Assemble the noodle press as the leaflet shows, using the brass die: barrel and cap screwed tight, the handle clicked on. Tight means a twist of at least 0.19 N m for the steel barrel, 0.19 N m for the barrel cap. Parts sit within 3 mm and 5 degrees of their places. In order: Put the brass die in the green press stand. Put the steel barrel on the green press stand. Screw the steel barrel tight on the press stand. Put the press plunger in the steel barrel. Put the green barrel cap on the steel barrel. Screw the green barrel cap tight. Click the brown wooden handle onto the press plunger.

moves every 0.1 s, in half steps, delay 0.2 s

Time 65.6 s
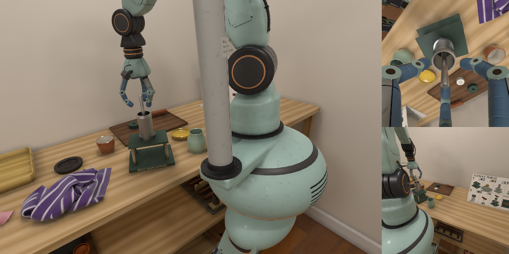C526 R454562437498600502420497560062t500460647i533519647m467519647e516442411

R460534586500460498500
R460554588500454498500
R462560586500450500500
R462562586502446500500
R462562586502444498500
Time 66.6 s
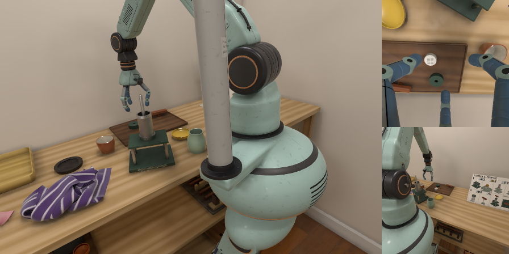C526 R435582479499600499402499481083t500451647i542525647m457525647e489464439

R460562586504452501500
R465560580504460501500
R468558572502466500500
R474552557502478500500
R483544538
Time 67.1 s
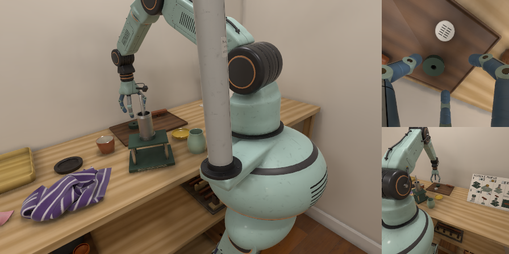C526 R425599502500600499421499438083t500451647i542525647m457525647e478487455

R489530521
hold
R498502500502498500500
hold
hold
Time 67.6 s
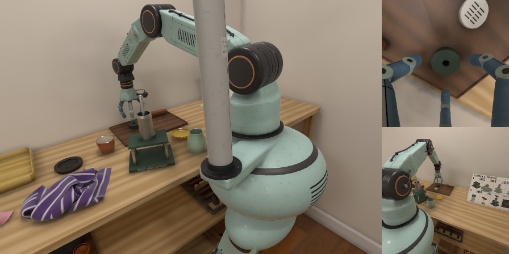C526 R420608511500600499428500431083t500451647i542525647m457525647e475501461

R498514500
R498536500
R498548502
R498546502
R498530500
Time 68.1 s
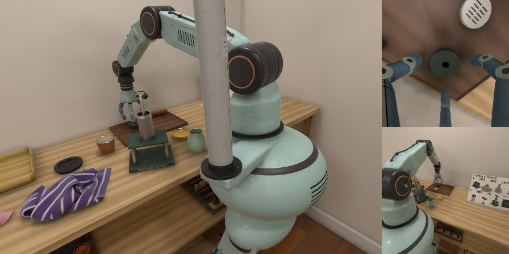C526 R420611511500600500428500430083t500451647i542525647m457525647e474504461

R500514498
hold
hold
Rt500501500i499499500m501499500
Rt500505500i496497500m504497500
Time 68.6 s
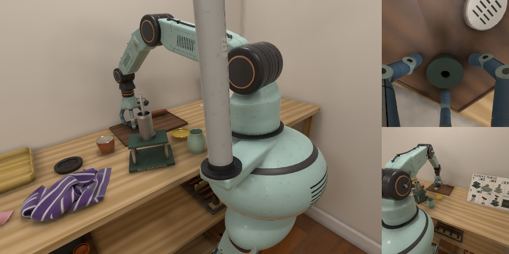C526 R420618511500600500428500430083t500451647i542525647m457525647e473508462

hold
Rt500505500i496497500m504498500
Rt500505500i496498500m505498500
Rt500505500i496498500m505498500
Rt500505500i496498500m505497500
Rt500505500i496498500m504497500
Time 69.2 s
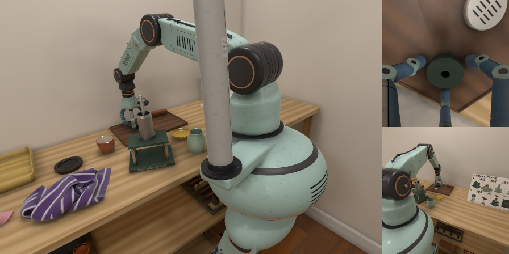C526 R420618511500600500428500430069t500458647i537521647m463522647e473508462

Rt500505500i496498500m505497500
Rt500505500i496498500m505497500
Rt500502500i496497500m505497500
Rt500499500i496497500m500500499
Rt500505499i494497499m506496498
Rt500513496i486493495m515491494
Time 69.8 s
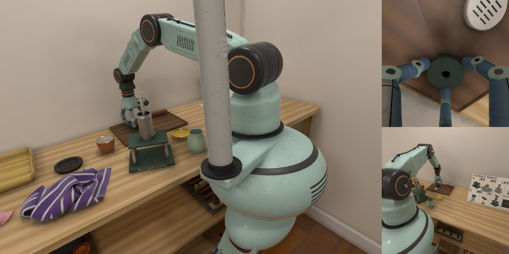C526 R420618511500600500428500430056t500464647i532518647m469518647e473508462

Rt500520493i479488491m523487491
Ri478487491m523487491
Ri479487491
R500498500
R500494500
R500486498
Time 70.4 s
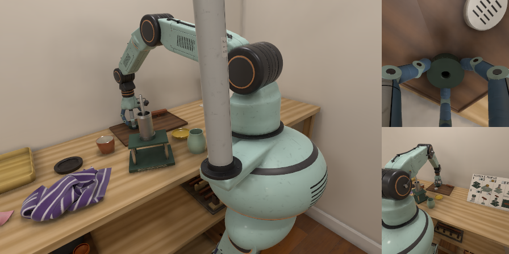C526 R420618511500600500428500430053t500466646i530517646m470517646e473508462

R501478496
R506464489500494500500
R509450481500486500500
R511446477500482500500
R511452477500480500500
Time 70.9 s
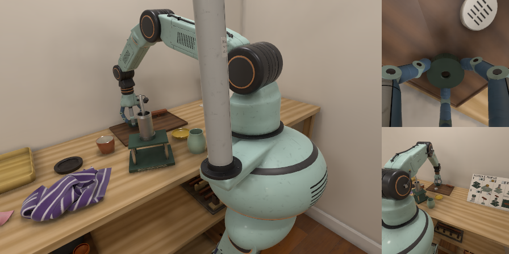C526 R420614510500600500429500429053t500466646i530517646m470517646e474504461

R508466483500484500500
R503486492
hold
hold
R502496498
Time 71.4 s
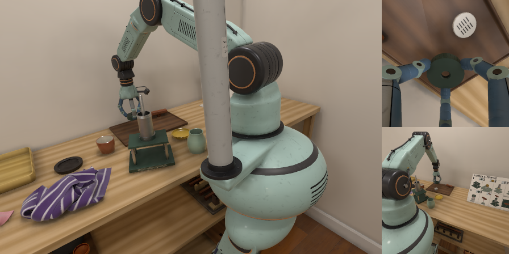C526 R422603505500600500440500420053t500466646i530517646m471517646e476492457

R508480485498492500500
R514460472498482500500
R520438454500470500500
R526422439500460498500
R530412429500448498500
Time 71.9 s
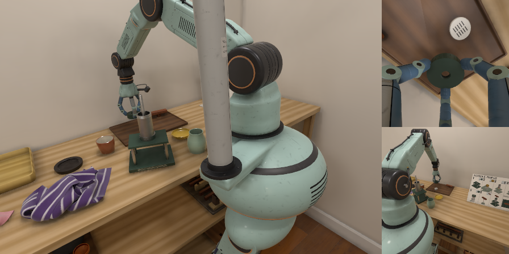C526 R424599502500600500445499416053t500466646i530517646m471517646e478487455

R534408426500440498500
R534408426498434498500m521486491
R534408428498432498500
R534406426498430498500
R534406426498430498500
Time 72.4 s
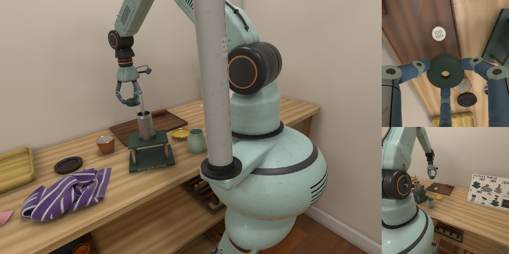C526 R432576484500600500492500400053t500466646i530517646m470517646e489464440

R534408424500430498500
R535414422500432498500
R540430410498436498500
R543450401498440498500
R543480401498450498500
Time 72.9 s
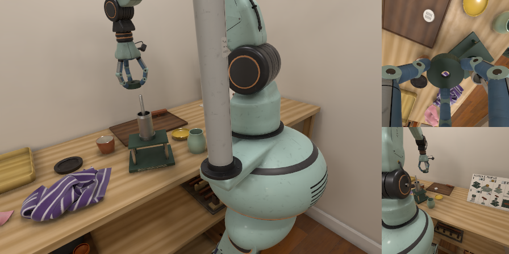C526 R442551464500600501554501416053t500466646i530517646m470517646e507447422

R540508408498460498500
R532524430498476500500
R520528456498490500500
R509518479
hold
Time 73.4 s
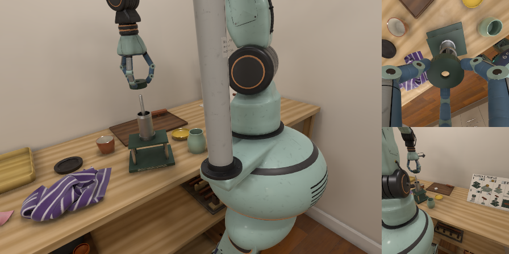C526 R453548439500600501583501445053t500466646i530517646m470517646e522441409

R500500500
hold
R500502500
R498504500
R498510502
R498520502
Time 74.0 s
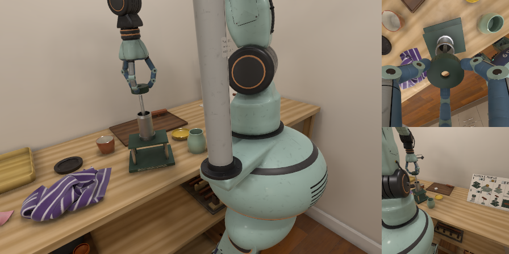C526 R454550437500600500584500446053t500466646i530517646m470517646e522441409

R500526500
R500522500
R500520500
R500528500
R500538500
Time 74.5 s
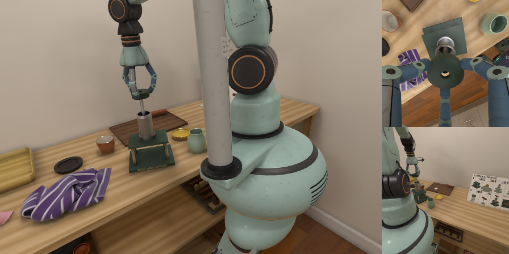C526 R454555437500600500584500446053t500466646i530517646m470517646e519441410

R500548500
R500552500
R500542500
R500528500
R500518500
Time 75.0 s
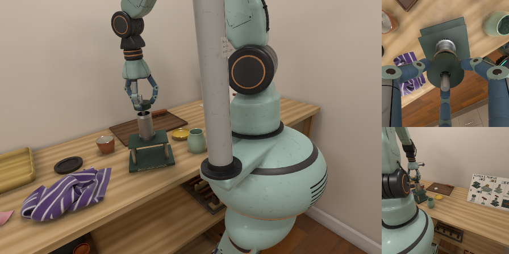C526 R454567437500600500584500446053t500466646i530517646m470517646e512444413

R500514500
R500508500
hold
R500500500
hold
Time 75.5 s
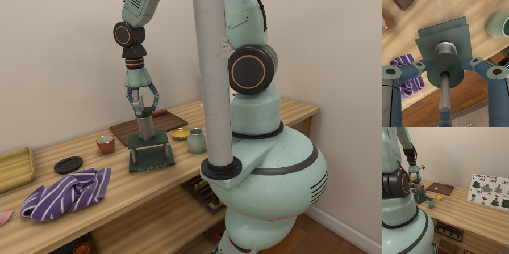C526 R454572437500600500584500446053t500466646i530517646m470517646e509445415

R500500500500506500500
R500500500500544502500
R500500500500584502500
R500500500500602500500
R500500500500604500500
R500500500500604500500
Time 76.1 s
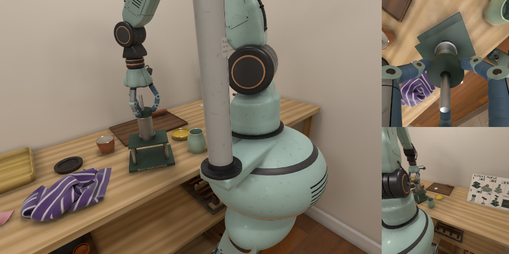C526 R454572437500600500563501422053t500466646i530517646m470517646e509445415

R500500500500604502500
R500500498500604502500
R500500498498604500500
R500500500498604500500
R500500500500604502500
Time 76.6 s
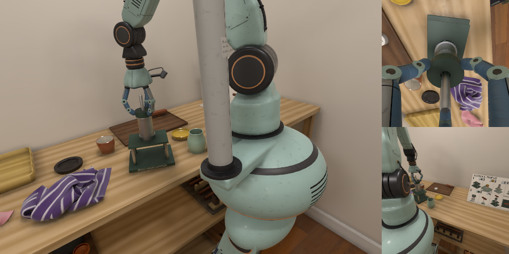C526 R454572437500600501470501405053t500466646i530517646m470517646e509445415

R500500498500604502500
R498500498498604500500
R498500500498604500500
R498500500500606502500
R500500498500606502500
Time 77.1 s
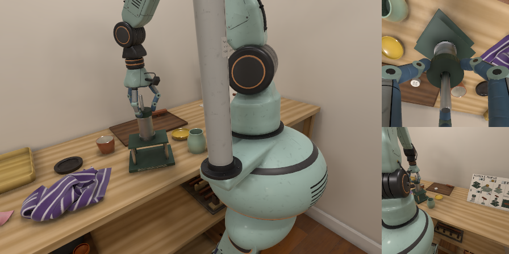C526 R454572437501600500404500471053t500466646i529517646m470517646e508445415

R498500500500604500500
R498500500500606500500
R498500500500604502500
R498500500500604502500i480486491
R498500500500604502500
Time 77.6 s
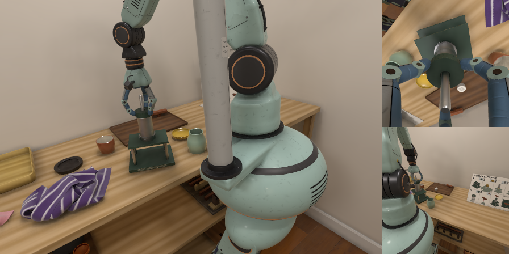C526 R454572437501600500424501565053t500466646i529517646m470517646e508445415

R498500500500604502500
R498500500500604502500
R498500500500604502500
R498500500500604502500
R498500500500604500500
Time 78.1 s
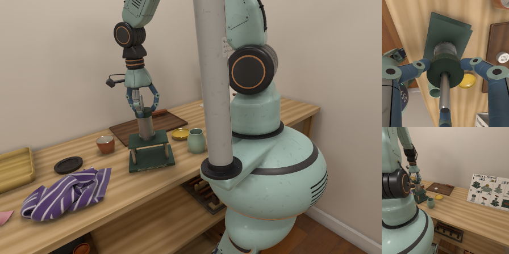C526 R454572437500600500512500599053t500466646i529517646m470517646e508445415

R498500500500606500500
R498500500500604502500
R500500500500602502500
R500500500500604500500
R500500500500598500500
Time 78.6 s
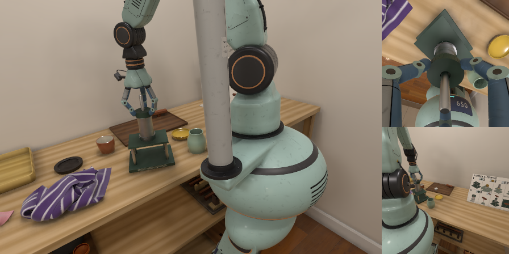C526 R454572437500600500589500545053t500466646i530517646m470517646e508445415

R500500500500562500500
hold
hold
hold
Rt500509498i489493497m511493497
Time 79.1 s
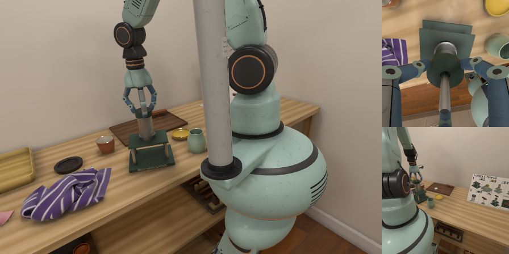C526 R454572437500600500598500480053t500466646i530516646m470517646e508445415

Rt500501500i499500500m501500500
R498502500500494500500t500498500i502501500m498501500
R498502500500486500500t500496500i503502500m497502500
R500502500500468500500t500492500i507503500m493504500
R500500500500446500500i507504500
R500500500500422500500i505503500
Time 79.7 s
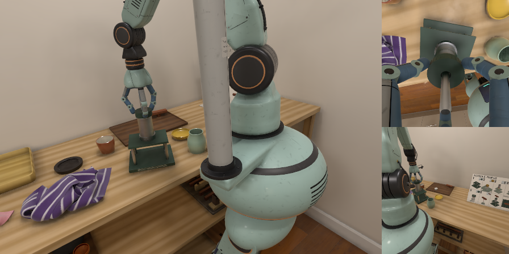C526 R454572437500600500599500488060t500462646i533519646m467519646e508445415

R500500500500404500500i502501500
R500500500500398500500
R500500500500396500500
R500500500502394500500
R500500500502396500500
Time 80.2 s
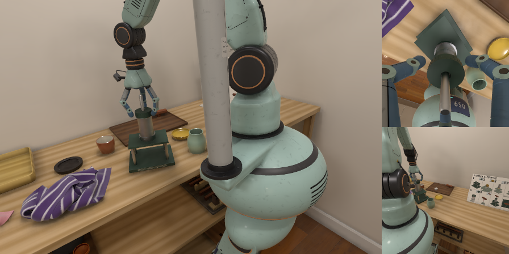C526 R454572437500600500576500564072t500457646i538522646m462522646e508445415

R500500500500396498500i499500500
R500500500500396498500
R500502500500394500500
R500500500500394500500
R500500500500394500500
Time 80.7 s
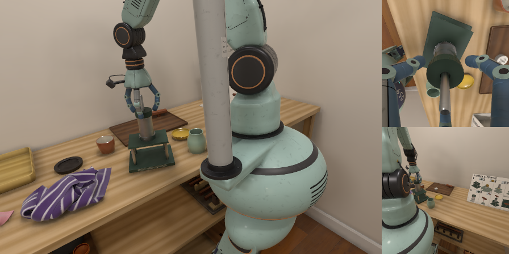C526 R454572437500600500488500599071t500457646i538522646m462522646e508445415

R500500500500396500500
R500500500502394498500
R500500500502394498500
R500500500500396500500
R500502500500396500500
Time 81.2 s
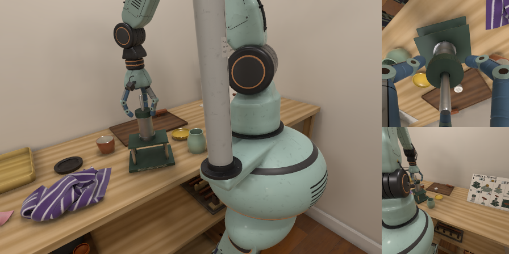C526 R454572437500600500410500543071t500457646i538522646m462522646e508445415

R500500500500394500500
R500500500500394498500
R500500500502396498500
R500502500502394500500
R500500500500394500500
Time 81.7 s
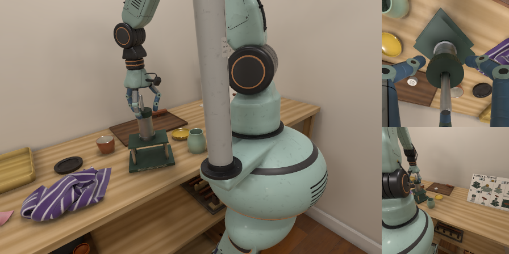C526 R454573437500600500414500448071t500457646i538522646m462522646e508445415

R500500500500404500500
R500500500500440500500
R500500500500478500500
hold
hold
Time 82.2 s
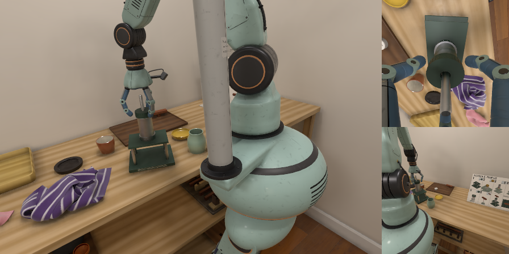C526 R454573437500600500475499403071t500457646i538522646m462522646e508445415

Rt500505500i496498500m504498500
R500500500500502500500
R500500500500504500500t500505500i496497500m504498500
R500500500500504500500t500505500i496497500m504498500
R500500500500508500500t500505500i496497500m504498500
R500500500500516500500t500499500i496498500m504497500
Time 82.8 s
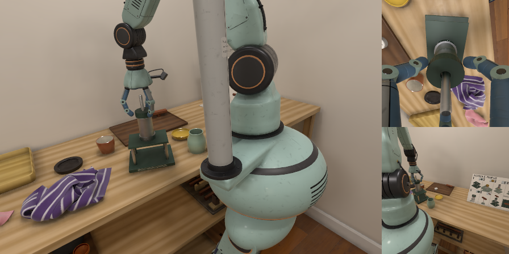C526 R454573437500600500474499403063t500461646i534520647m465520647e508445415

R500500500500534500500t500499500i500501500m504497500
R500500498500556500500t500501500i498500500m501499500
R500500500500580500500t500509498i490495497m508495497
R502500500500596500500t500515496i482490494m516490494
R500500500498604500500t500519494i478488491m521488491
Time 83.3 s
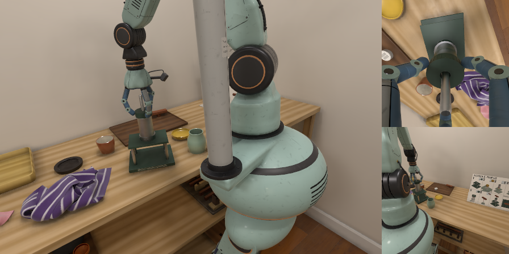C526 R454573437500600500449500414059t500462647i532518647m469518647e508445415

R500500500498606500500t500517495i479488492m520488492
R500500500500606500500i480488492
R500500500500604502500
R500500500500604502500
R500500498500604500500
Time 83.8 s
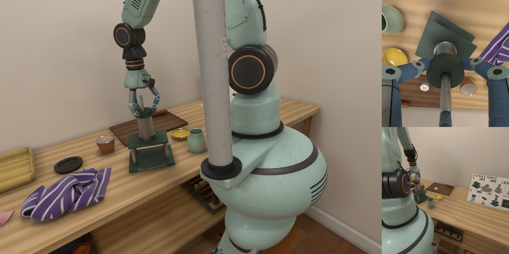C526 R454573437501600500400500492053t500465646i530518646m471517646e508445415

R500502498500604500500
R500502498500606502500
R500500498500606502500
R500500500500604500500
R500502500500604500500
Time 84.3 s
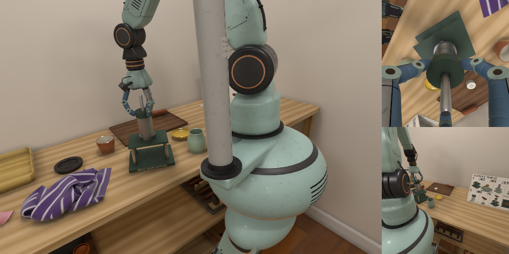C526 R454573437500600500439500579053t500465646i530518646m471517646e508445415

R500502498500604502500
R500500498500604502500
R498500500500604500500
R498502500500606500500
R498500500500604502500
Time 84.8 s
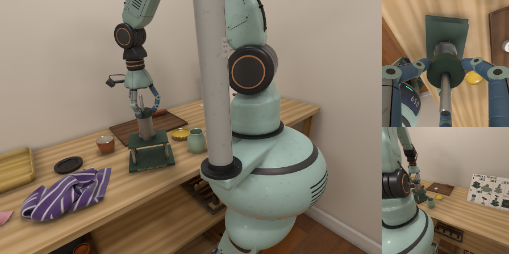C526 R454573437500600500532500595053t500466646i530518646m471518646e508445415

R500500500500606502500
R498502500500604500500
R498502500500604500500
R500500500500598502500
R500500500500562502500
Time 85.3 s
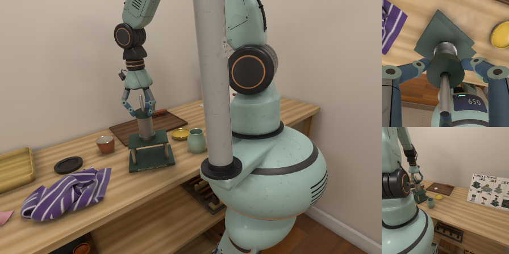C526 R454573437500600500597500526053t500466646i530518646m471518646e508445415

R500502500500522500500
hold
hold
Rt500512496i485490495m515491495
R500500500500498500500t500504499i495497499m505497499
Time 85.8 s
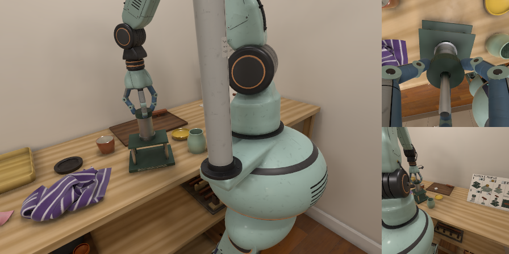C526 R454573437500600500598500479053t500466646i530518646m471518646e508445415

R500500500500494500500t500499500i501501500m499501500
R498502500500486500500t500497500i503502500m497502500
R498502500500468500500t500495500i504502500m496503500
R500500500500446500500t500492500i507503500m493504500
R500500500500422500500t500495500m494503500
R502500500500404500500i503501500m496501500
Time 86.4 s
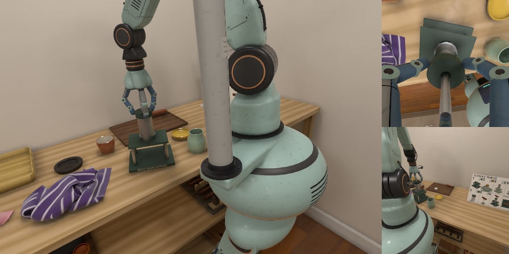C526 R454573437500600500600500492061t500462646i533520646m468519646e507445415

R500500500500398500500
R500500500500394500500
R500500500500394500500
R500500500500394500500
R500500500502396500500
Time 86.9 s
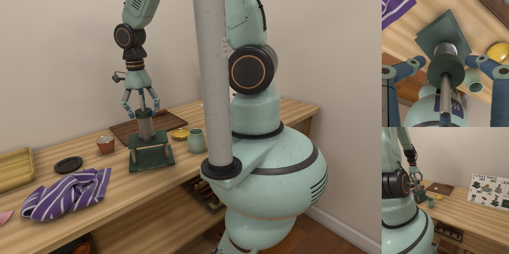C526 R454573437500600500570500571071t500457646i538522646m463521646e508445415

R500500500502396500500
R500500500500394498500
R500500502500394498500
R500500502500394500500
R500500500500394500500
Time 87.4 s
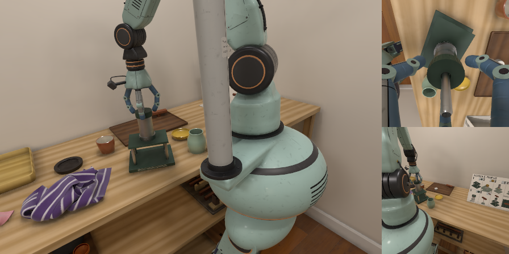C526 R454573437500600500478500598071t500457646i538522646m463521646e508445415

R500500498500394500500
R500500500502396498500
R500500500502396498500
R500500500500394500500
R500500500500394500500
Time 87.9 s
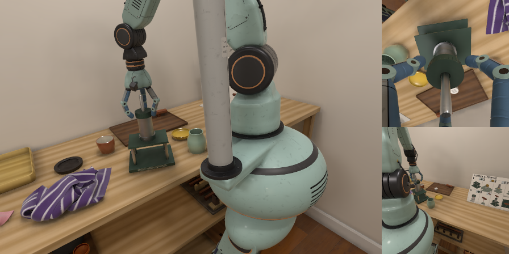C526 R454573437500600500406500535071t500457646i538522646m463521646e508445415

R500500500500394500500
R500500500500394498500
R500500500502394498500
R500500500502394500500
R500500500500402500500
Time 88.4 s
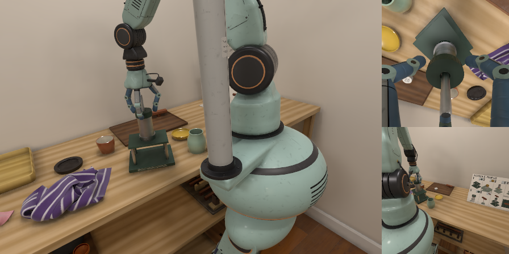C526 R454573437500600500420500440071t500457646i538522646m463521646e508445415

R500500500500440500500
R500500500500478500500
hold
hold
R500500500500502500500t500505500i496498500m504498500
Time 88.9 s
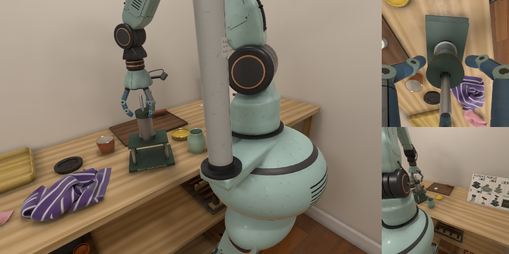C526 R454573437500600500476500403071t500457646i538522646m463521646e508445415

hold
R500500500500502500500t500505500i496498500
R500500500500504500500t500505500i496498500m504498500
R500500500500508500500t500505500i496498500m504498500
R500500500500516500500t500499500i496498500
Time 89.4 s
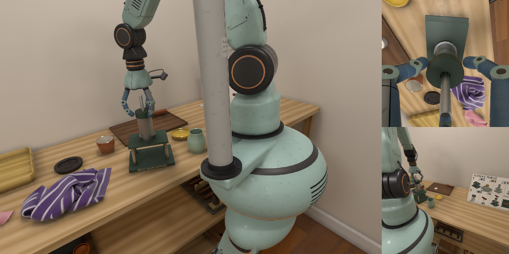C526 R454573437500600500475500403062t500462646i534520646m466520646e508445415

R500500500500536500500t500499500i496498500m504498500
R500500498500556500500t500503499i497498499m502498499
R500500500500580500500t500511498i489494497m510493497
R500502502500596500500t500517495i482490493m518489493
R500500500500604500500t500518494i479489492m521487492
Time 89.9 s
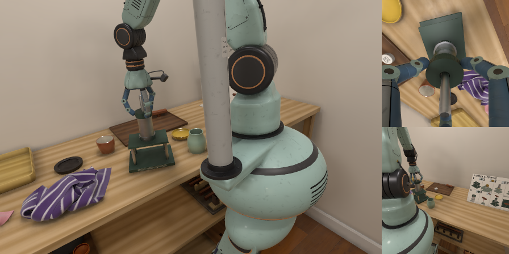C526 R454573437500600500443500418057t500463647i531517646m469519646e508445415

R500500500498604502500
R500502500498604502500
R500500500500606500500t500516495
R500500500500604500500
R500500500498604500500
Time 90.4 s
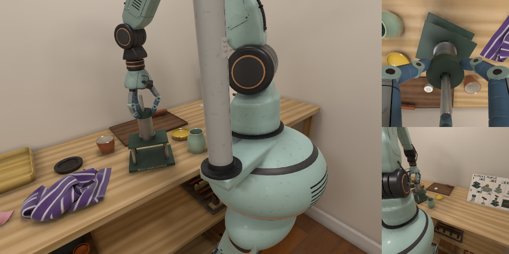C526 R454573437500600500400500501053t500466646i529517646m471519646e508445415

R500500500498604502500
R500502500500604502500
R500500500500606500500
R500500500498606500500
R500502500498604502500
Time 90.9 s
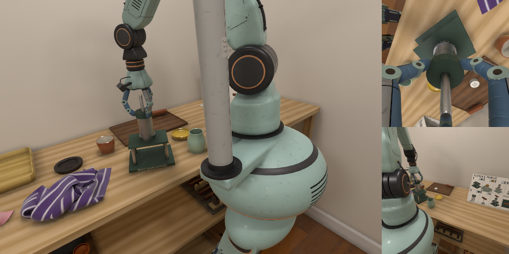C526 R454573437500600500446500584053t500466646i529517646m471519646e508445415

R500502500500606502500
R500500498500604502500
R500500498500604502500
R500502500500606502500
R500502500500604500500
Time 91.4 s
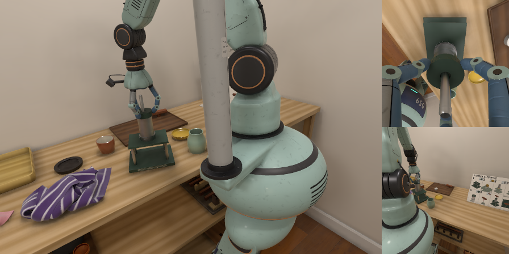C526 R454573437500600500540500592053t500466646i530517646m471519646e508445415

R500500500498604500500
R500502500500606502500
R500502498500604502500
R500500498500598502500
R498502500500560500500
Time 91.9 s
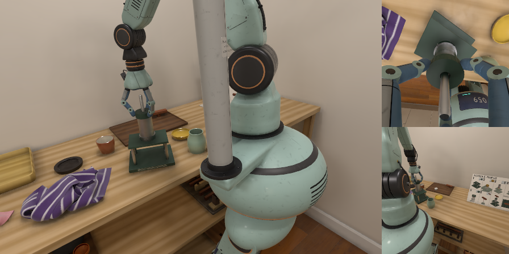C526 R454573437500600500599500516053t500466646i530517646m471519646e507446416

R498502500502520500500
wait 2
Rt500512496i484492494m514490495
R498500500500498500500t500504499i494497499m505496499
R498500500500494500500t500499500i501500500m499500500
R500502500500486500500t500497500i503501500m497501500
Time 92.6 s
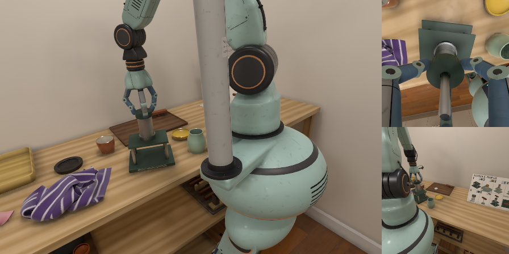C526 R454573437500600500598500479053t500465646i530517646m471519646e507445415

R500502500500466500500t500495500i504502500m496502500
R500500500502446500500t500492500i507503500m493503500
R500500500502422500500t500494500i505503500
R500500500500404500500t500497500m496501501
R500500500500396500500
